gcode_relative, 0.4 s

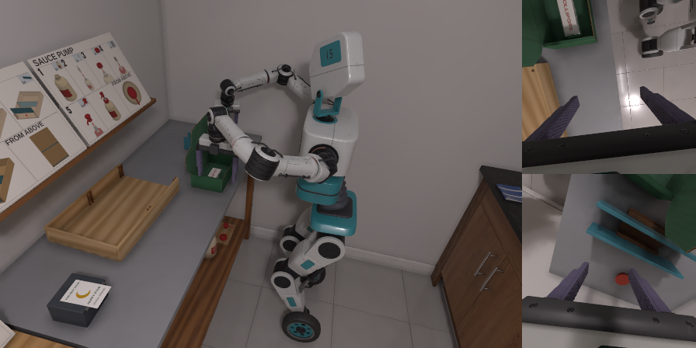R 569 -273 137, 10 -29 -95, 94 34 0, 85. L 441 252 192, 0 0 -100, -100 0 0, 128. Base. Camera 86 1314 972, 14 -82 -56, -97 -22 8

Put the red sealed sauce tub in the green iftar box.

T1 G91 G1 X66.4 Y-68.8 Z-43.4 A-2.3 B-0.9 C6.8 S84.6
